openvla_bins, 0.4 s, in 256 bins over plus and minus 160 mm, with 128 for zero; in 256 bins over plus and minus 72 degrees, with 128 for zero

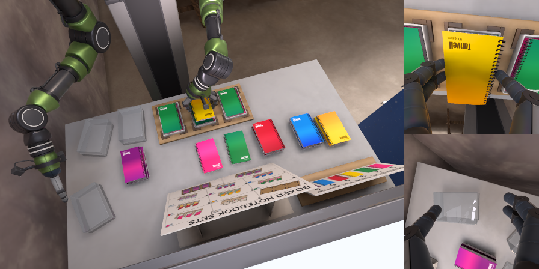R -466 162 747, -14 71 69, -60 -62 51, 102, tips 0 -60 146, 12 59 147, -12 59 146. L -5 -114 934, 6 39 92, -97 26 -4, 78, tips 0 48 145, 12 -47 147, -12 -47 147. Base. Camera 881, -6 -40 -91

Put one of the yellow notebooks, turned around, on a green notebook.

128 128 128 128 128 128 207 128 128 128 128 128 128 128 128 128 128 128 129 128 128 127 128 128 128 128 128 128 128 128 128 128 128 128 128
